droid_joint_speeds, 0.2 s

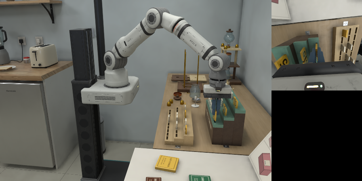R joints 33 49 76 0 55 -123, 605 -360 145, 1 0 -100, -100 0 -1, 5. Torso joints 541. Base. Camera 445 -1396 577, -18 93 -31, 98 18 -3

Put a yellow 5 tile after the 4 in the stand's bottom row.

[0.00, 0.05, 0.01, 0.00, -0.06, 0.00, 1.00, 0.000, 0.000, 0.000, 0.00]
